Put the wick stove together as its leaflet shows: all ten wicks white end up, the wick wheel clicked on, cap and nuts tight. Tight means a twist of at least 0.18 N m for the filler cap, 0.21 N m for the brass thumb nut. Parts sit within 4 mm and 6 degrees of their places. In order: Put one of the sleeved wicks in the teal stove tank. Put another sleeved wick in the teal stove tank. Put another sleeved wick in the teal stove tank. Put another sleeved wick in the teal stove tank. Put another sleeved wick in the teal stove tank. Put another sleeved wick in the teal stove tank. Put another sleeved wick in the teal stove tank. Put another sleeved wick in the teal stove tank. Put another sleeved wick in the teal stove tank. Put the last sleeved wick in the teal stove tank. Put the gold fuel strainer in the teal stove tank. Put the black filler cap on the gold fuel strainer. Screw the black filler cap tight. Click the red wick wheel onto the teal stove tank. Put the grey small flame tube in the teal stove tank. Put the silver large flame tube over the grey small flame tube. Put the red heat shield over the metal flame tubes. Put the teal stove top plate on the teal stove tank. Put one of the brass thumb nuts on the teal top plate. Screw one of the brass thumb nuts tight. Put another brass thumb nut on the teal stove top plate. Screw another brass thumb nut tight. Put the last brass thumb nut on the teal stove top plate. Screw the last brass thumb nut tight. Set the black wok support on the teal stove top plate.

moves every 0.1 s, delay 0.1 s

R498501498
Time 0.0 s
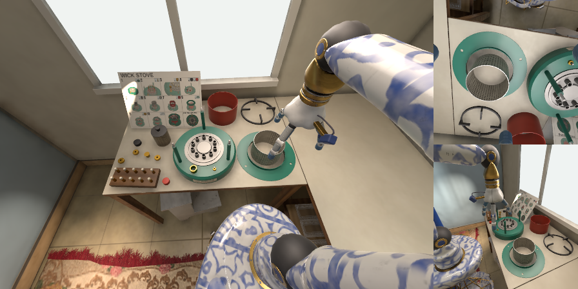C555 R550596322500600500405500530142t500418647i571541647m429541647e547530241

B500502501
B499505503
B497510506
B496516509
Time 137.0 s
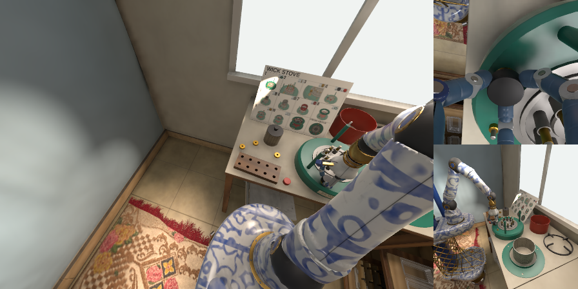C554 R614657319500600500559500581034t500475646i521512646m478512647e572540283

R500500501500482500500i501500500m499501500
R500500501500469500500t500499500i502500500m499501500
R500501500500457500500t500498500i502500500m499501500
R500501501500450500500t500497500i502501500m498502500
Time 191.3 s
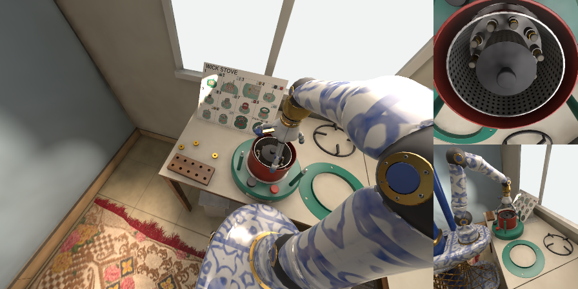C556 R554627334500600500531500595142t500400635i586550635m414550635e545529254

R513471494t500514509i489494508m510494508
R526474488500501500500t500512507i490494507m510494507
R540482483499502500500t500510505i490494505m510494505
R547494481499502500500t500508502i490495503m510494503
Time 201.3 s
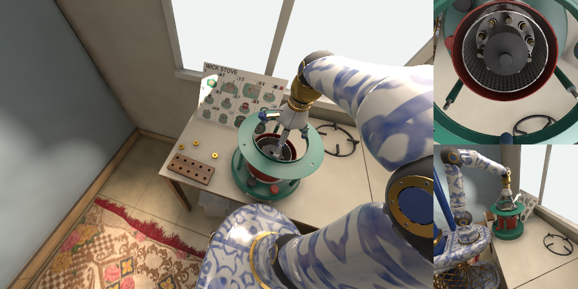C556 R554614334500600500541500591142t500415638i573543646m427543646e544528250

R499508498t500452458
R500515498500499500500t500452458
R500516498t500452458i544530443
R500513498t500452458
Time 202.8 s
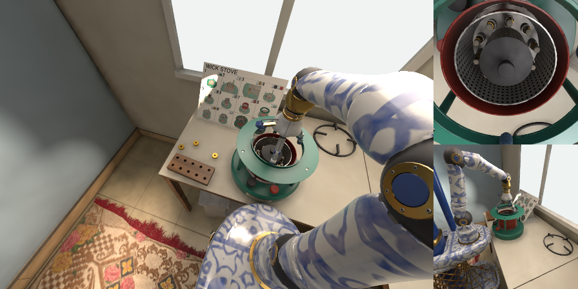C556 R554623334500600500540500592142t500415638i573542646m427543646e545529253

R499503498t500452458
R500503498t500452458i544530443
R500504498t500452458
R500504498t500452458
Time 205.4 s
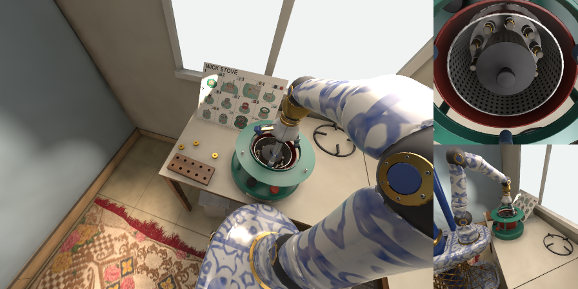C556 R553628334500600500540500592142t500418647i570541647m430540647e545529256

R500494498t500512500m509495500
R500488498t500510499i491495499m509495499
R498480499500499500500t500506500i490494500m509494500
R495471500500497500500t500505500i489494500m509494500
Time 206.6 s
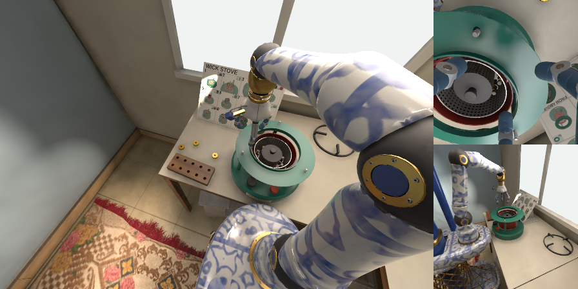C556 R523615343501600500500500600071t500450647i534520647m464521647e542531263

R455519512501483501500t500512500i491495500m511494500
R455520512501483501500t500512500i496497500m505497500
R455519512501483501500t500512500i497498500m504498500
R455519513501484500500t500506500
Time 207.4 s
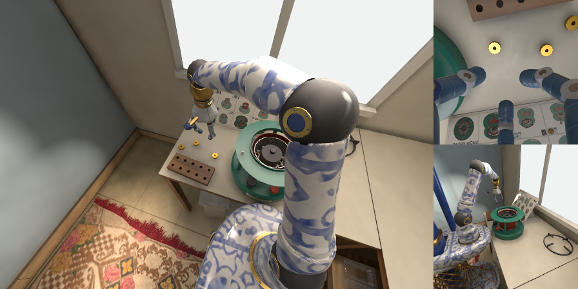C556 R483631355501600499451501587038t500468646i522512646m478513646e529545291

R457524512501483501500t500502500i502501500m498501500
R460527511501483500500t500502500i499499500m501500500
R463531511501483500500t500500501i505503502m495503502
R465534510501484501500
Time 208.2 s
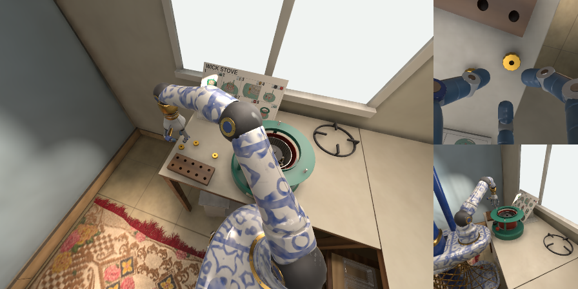C556 R452658363501600499415501552038t500472646i524514646m476514647e509572308

R498524500501498501500
R500517499
R501509499
R501503498
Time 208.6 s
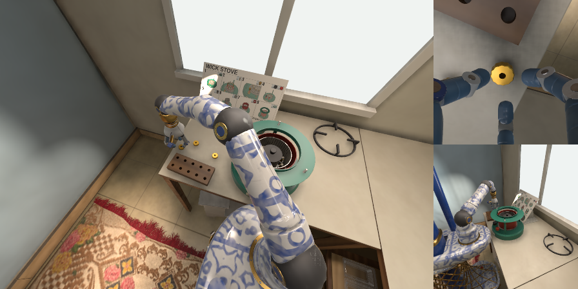C556 R451667364500600500413500550039t500472646i524514646m476514647e508576310

hold
hold
R501502498
R502504498
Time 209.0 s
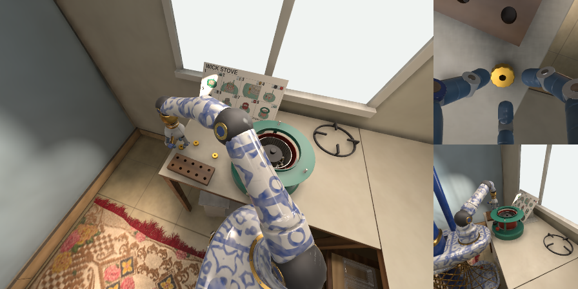C556 R451668364500600500413500550039t500472646i524514646m476514647e508575310

R503509497
R502514497
R501513498
R500509498500500500500
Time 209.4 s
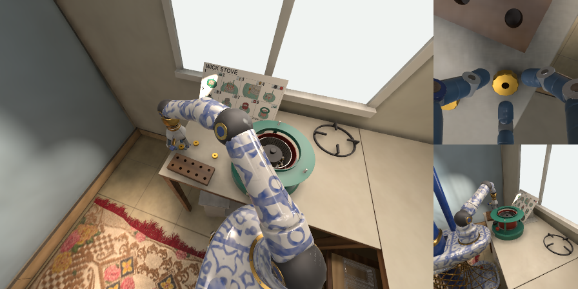C556 R452672364500600500413500550039t500472646i524514646m476514647e508576310

R500504498
hold
hold
R501501498t500504500i497498500m504498500
R500502498
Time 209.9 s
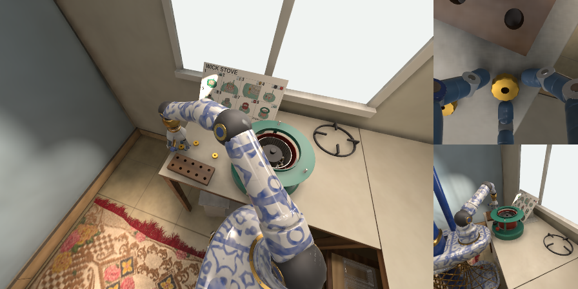C556 R452674364500600500413500550039t500472646i524514646m476514647e508578311

R500502498t500504500i496498500m504498500
Rt500504500i496498500m504497500
Rt500504500m504497500
Rt500504500i496498500m504497500
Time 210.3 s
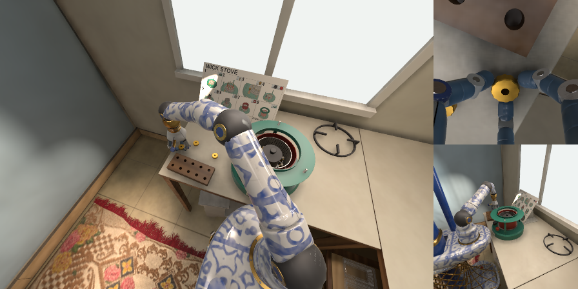C556 R452674364500600500413500550027t500478646i519511646m481511647e508578311

Rt500499500i496498500m501500500
Rt500499500i499499500
Rt500505498i495497498m507496497
R501499498t500510496i490494495m513493494
R501493498m512493494e506510508
R503486497500499500500t500509496i489494494m512493494
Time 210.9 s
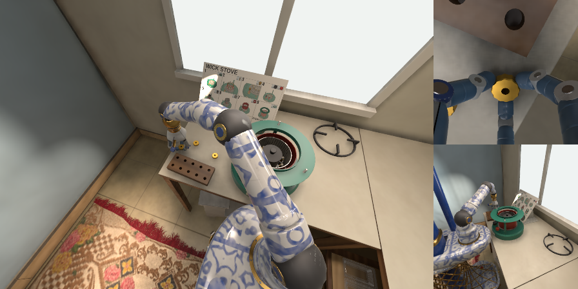C556 R452673364500600500413500550024t500480646i518510646m483510647e509577311

R511481493500495500500
R518477487500489500500i488493494m512493494
R526473484500480500500t500510496i487493493m514492493
R531471481499471499500t500512495i485492492m516491492
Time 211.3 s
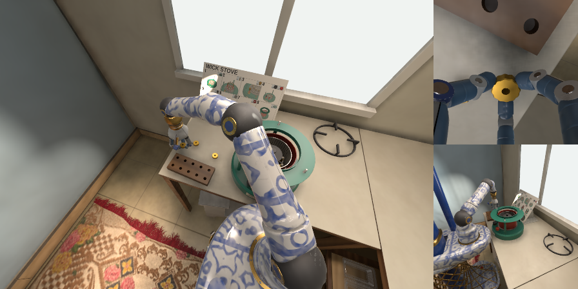C556 R458664361500600501408500538023t500480646i517510646m483510646e517566308

R535470479499466499500i484491492m516491491
R537469478499464499500
R538468477499463499500t500512495
R538468477499463499500
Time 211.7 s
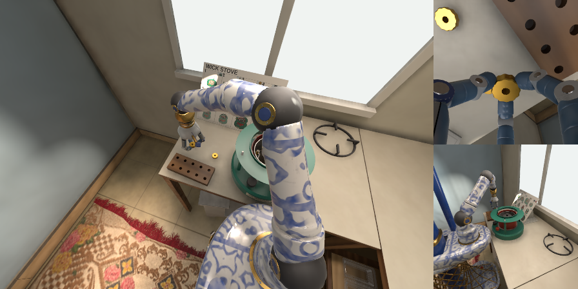C556 R474651352500600501401500487023t500480646i517510646m484509646e534551300

R539469477498463499500
R539469477498463499500e538487484
R539469477499463500500e537488481
R539469476499463499500e533489478
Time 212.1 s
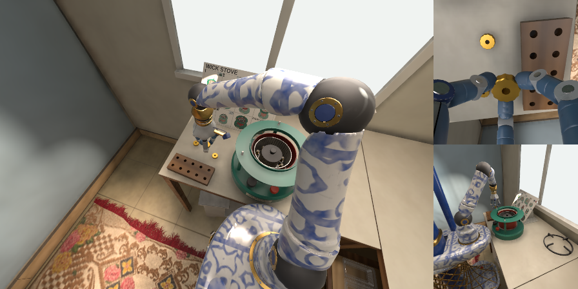C556 R492637343500600501424500435023t500480646i517510646m484509646e549540285

R538470476498464499500e528491476
R537471478498466500500e525493475
R534474479499469500500e523495478
R530477480499474500500e523498484
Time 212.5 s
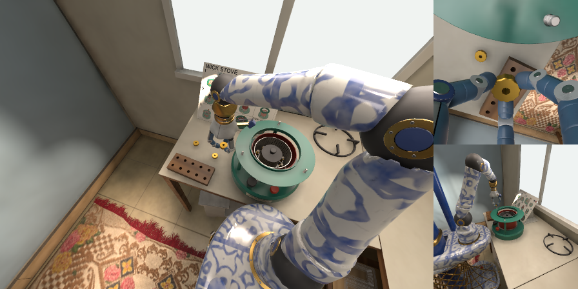C556 R506626335500600501462500408023t500480646i517510646m484509646e555534271

R526481482499481500500m516492492e525502492
R522486484499488500500e525505498
R517493487
R511498490
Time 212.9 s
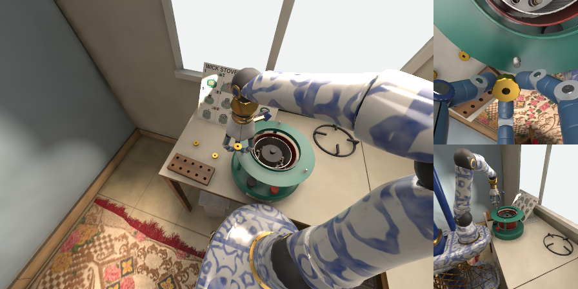C556 R519619328500600500492500400023t500480646i518510646m484510646e563532259

hold
R502499495
Ri483492491m516492492
R501499496500499500500
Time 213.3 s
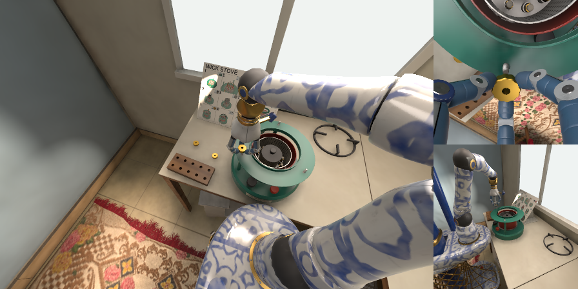C556 R520619327500600500492500400023t500480646i518510646m484510646e564532258

hold
R501498495
hold
hold
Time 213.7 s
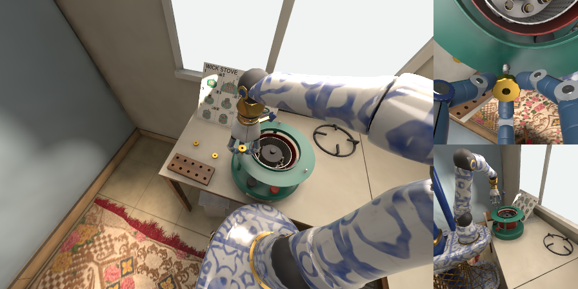C556 R520619327500600499493499400023t500481646i517510646m484510646e564532258

Rt501514494i481490489m519491490
R503499497501500501500t501517492i477488486m523488487
R505500498t501518491i476487485m524488486
R504501498t501517491
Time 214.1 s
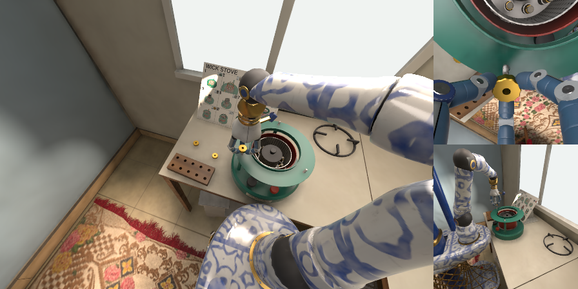C556 R521619327500600500493500400022t500481646i517510646m484510646e565532258

R502502497t501517491
R501503496
R501503496
R501503496
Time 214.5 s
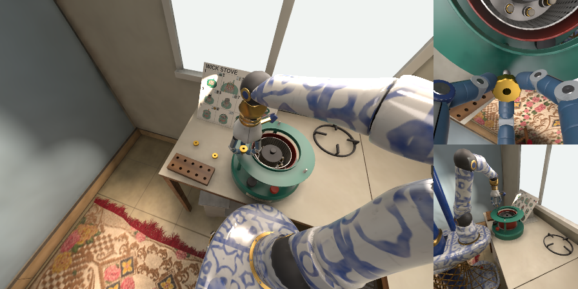C556 R522621328500600500493500400022t500481646i517510646m484510646e565533259

R501503496
R500503496
R500503496501500501500
R501503496
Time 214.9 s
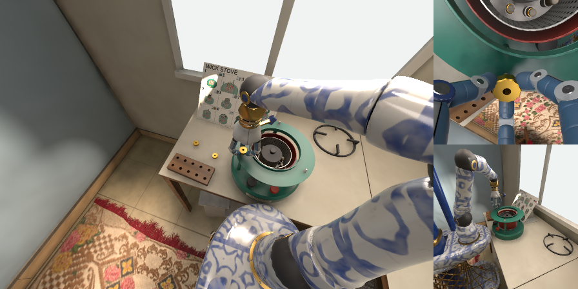C556 R522623328500600500493500400022t500481646i517510646m484510646e565533260

R501503496
R500503496
R500503496e502504513
R501502496e502504513
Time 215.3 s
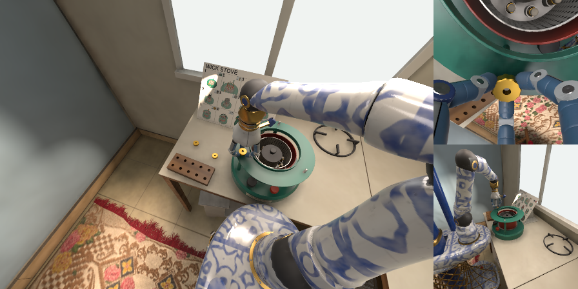C556 R522626328499600500493500400022t500481646i517510646m485510646e564533260

Re506505514
Rt501517492i476488486m523489486
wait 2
R501498496501510500500t501516492i477489486m522489487
R501497495501522500500t501514493i479490488m520490488
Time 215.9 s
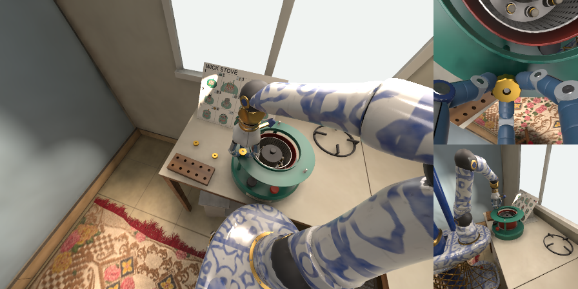C556 R522626328499600500490500400022t500481646i518510646m485510646e562532259

R501496495501537500500t501513494i480491489m519491490e490499505
R502496494500550500500t501513494m518492490
R487494490501551500500t501512495i481492490m517492491e461495496
R502496494502556499500t501512494m516492491e475498501
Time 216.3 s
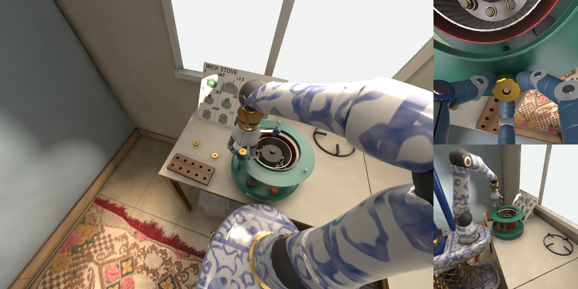C556 R521626328500600499434500425022t500480646i518509646m486510646e545529253

R506497495502559500500i481494491m513491492e508502512
R504498494501557501500t500514494i482493492
R502498494501556500500i484490491
R501498494500556500500
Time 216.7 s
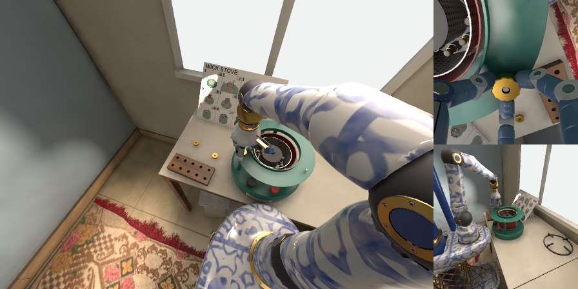C556 R522626328501600501400501492022t500480646i518509646m485509646e540529251

R501498495500556501500t500512495m516492491
R500498495500556500500
R499499495500556500500i485491492m518491490
R499499495500556500500m517492491
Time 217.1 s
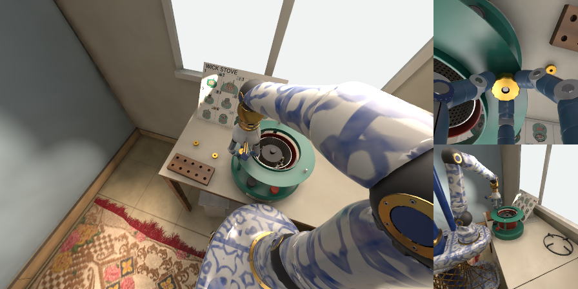C556 R522626328501600500430501571023t500479647i518508646m485509646e541529252

R499499496501555500500
R498499496501556500500
R498499497500557501500
R498499497500556501500
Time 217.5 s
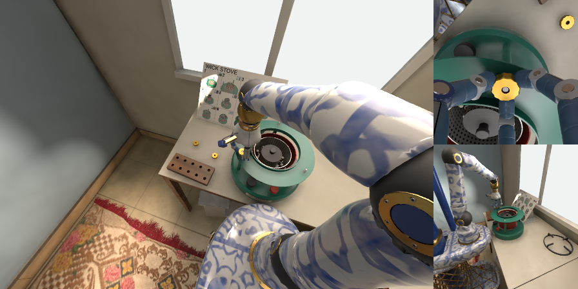C556 R522626328501600499521501598023t500480646i518508646m485510646e541529252

R497499498501556500500
R497499498501556500500t499511495m518491490
R498499499501556501500t499511495m517492490
R498499499501552500500
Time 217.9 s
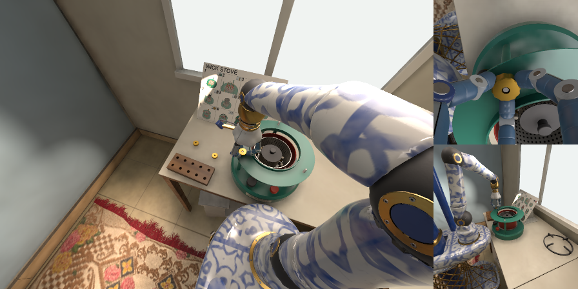C556 R522626328500600499588501547023t500480646i518509646m485510646e541529252

R498499500501532500500
R498499500
R498499500500501500500
R498499500500500500500
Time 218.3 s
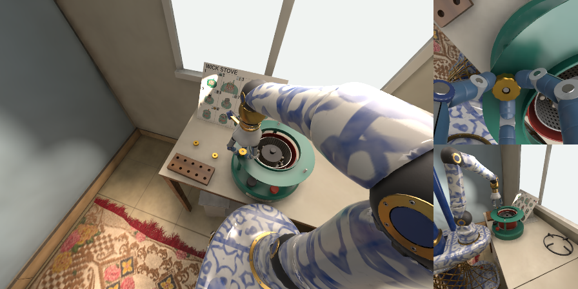C556 R522626327500600499600501509023t500480646i519509646m486511646e541529252

hold
R500501498500500500500
Rt499510496i485490492m518491490
Rt499510496m519491489
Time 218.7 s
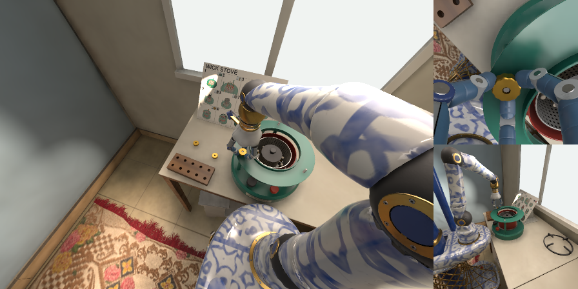C556 R522626327500600499600500508023t500480646i519508646m486511645e541529252

hold
R500501498500500500500
Rt499510496m517492491
Rt499510496m517492490
Rt499510496i483492492m518491490
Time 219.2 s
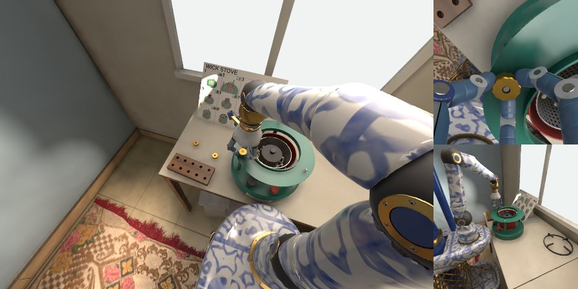C556 R522626327500600499600501507023t500480646i520508646m487511645e541529251

Rt499510496i484492492m517492490
R499500499500497500500t499505498i492496497m508496496
R499499501500494500500t500499500i500499500m500500501
R499497501501485500500i501500500m499500500
R499496500501472500500t500498500i502500500m500501499
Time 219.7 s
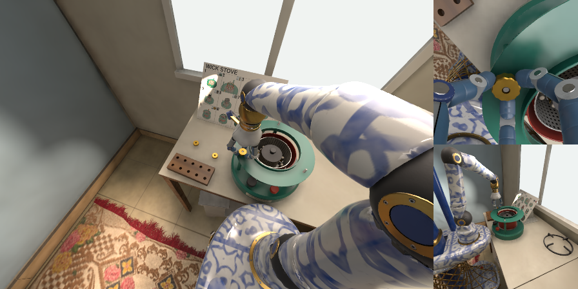C556 R522626328500600499599501514025t500479647i519509647m484511646e541529252

R499496499500460500500t500498500i503501500m501501499
R500495499499450500500t500497500i503501500m500501499
R500496498499446500500m500501499
R500499498500445500500
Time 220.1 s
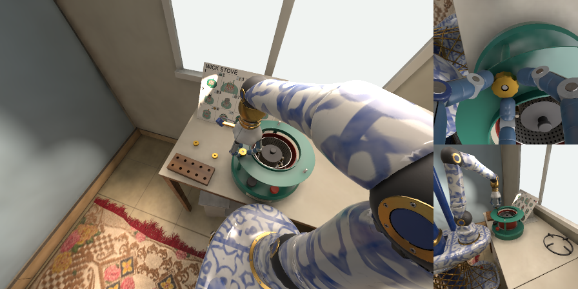C556 R522624328500600499563501578031t500476647i523510647m483513646e541529251

R500500498500445500500
R500500497499445500500i499501500m498500501
R500500497499445500500i499502500m496500501
R500500497500445500500i499502500m496500501
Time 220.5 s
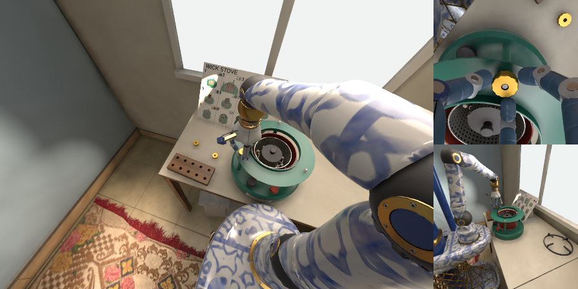C556 R522624328501600499494501600032t500475647i523510647m482513646e541529251

R500499497500446500500i499502500m497500501
R500499497500446500500t500499500
R500500497499445500500m498500500
R500500497499445499500m499500500
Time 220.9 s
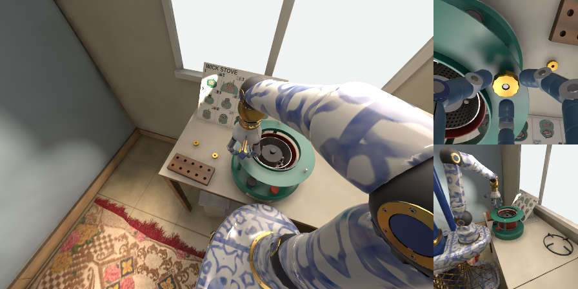C556 R522624328501600500415501553034t500475647i522513647m479513647e540529250

R501499497500445500500
R501499497500446500500
R500499497500446500500
R500499497499445500500
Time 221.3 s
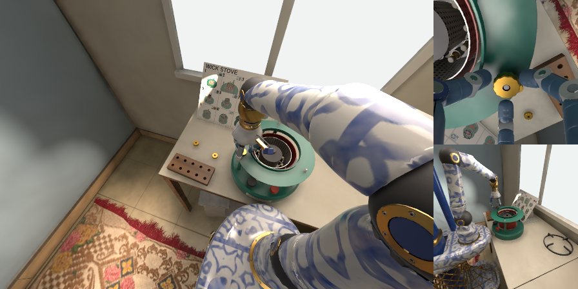C556 R522624328501600501404501472035t500474647i522513647m478513646e540528249

R500500496499445500500
R500501496500446500500e519502522
R500503497500446500500
R501503497500446501500
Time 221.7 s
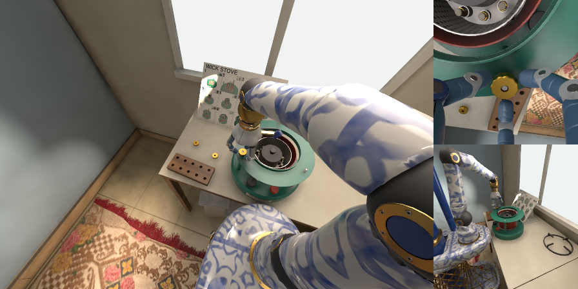C556 R522625328500600500457501410035t500474647i522513647m478513646e540529250

R501503495500460501500
R501500495500482500500
hold
R501499496
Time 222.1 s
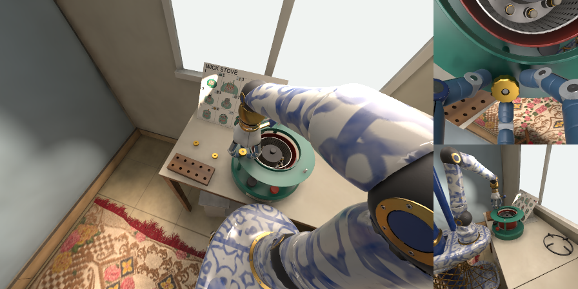C556 R522626328500600500493500400035t500474647i522513647m478513646e540529251

Rt500501500i499500500
R501498496500501500500t500505500i496497500m504497500
R501498496500503500500
R501499496500504500500t500505500i496497500
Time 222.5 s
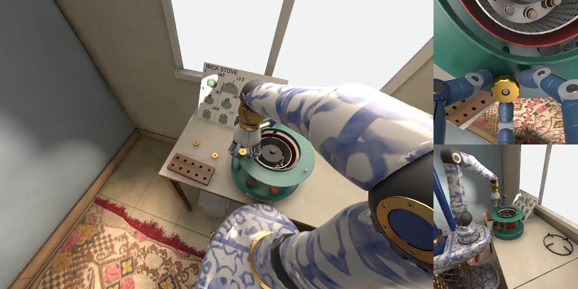C556 R522626328500600500490500400028t500478647i519511647m480511647e541529251

R500499495500503500500t500505500i495498500m504498500
R500498496501511500500t500501500i498499500m501500500
R501498496501525500500t500505498i493497497m506496497
R501499496501539500500t500510495i487493493m512492494
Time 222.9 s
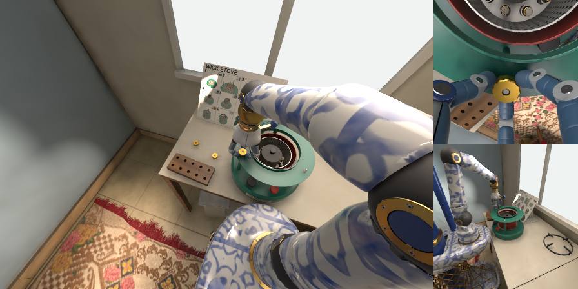C556 R522626328500600501469501405025t500480647i518509647m482511647e540529251

R500499496501548501500t500513494i482492490m516489491
R500499497500553501500t500512494
R500499498500554500500
R500499498501554500500m515489491
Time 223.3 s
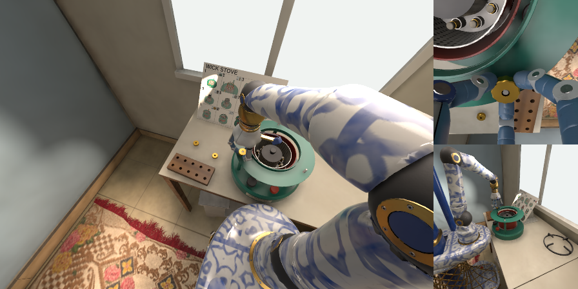C556 R522626328501600500411501454022t500481646i517508646m483511646e540529251

R499498498501554500500i483494491
R500498498500555500500
R500499499500555500500
R500499499501554500500
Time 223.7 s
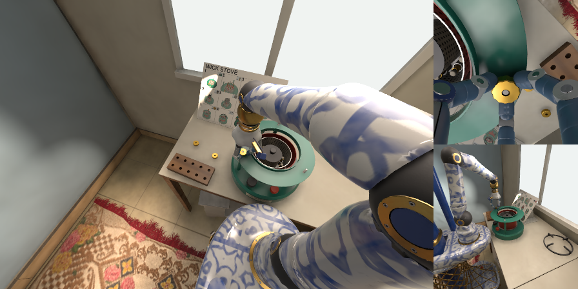C556 R522626328501600500407501536022t500481646i517508646m483511646e541529252

R500498499501554500500
R500498499501555500500
R501499499501555500500i482495492m514489492
R501498499501554500500
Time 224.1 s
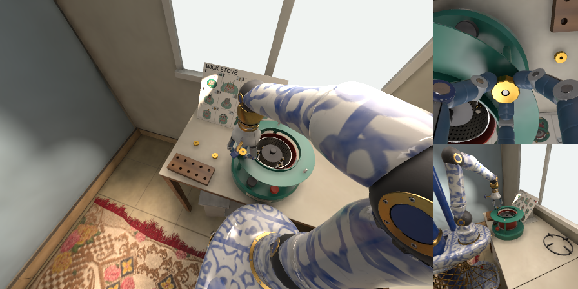C556 R522626328501600499465501594022t500481646i517508646m483510646e541529252

R501498499501554500500
R501499499501555500500
R501498499501554500500
R501498498501554501500
